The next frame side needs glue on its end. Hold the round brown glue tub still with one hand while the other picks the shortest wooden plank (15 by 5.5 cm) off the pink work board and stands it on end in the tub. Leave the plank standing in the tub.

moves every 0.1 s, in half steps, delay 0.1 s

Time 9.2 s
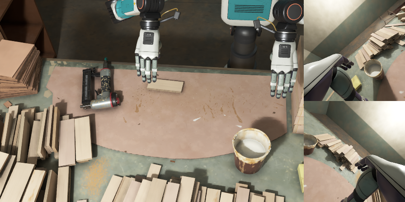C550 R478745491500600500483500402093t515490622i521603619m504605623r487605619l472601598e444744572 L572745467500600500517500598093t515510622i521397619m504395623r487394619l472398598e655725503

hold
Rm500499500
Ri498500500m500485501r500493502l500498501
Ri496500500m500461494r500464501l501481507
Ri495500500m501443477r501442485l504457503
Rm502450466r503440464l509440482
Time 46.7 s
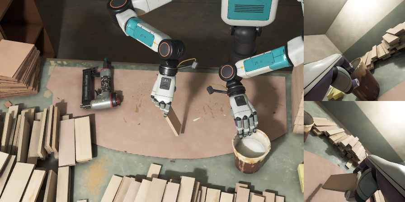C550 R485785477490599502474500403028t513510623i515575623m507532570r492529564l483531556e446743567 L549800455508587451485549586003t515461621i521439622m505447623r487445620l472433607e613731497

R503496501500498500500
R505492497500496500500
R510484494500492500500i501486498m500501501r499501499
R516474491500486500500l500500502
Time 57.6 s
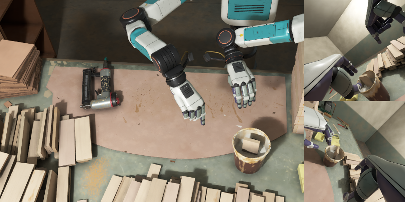C550 R507765453500600500560500420044t515504622i515590622m507537587r491531578l482532570e461740543 L547770468508587451485550586030t515475622i521430623m504430623r487429619l473428608e615714499

done
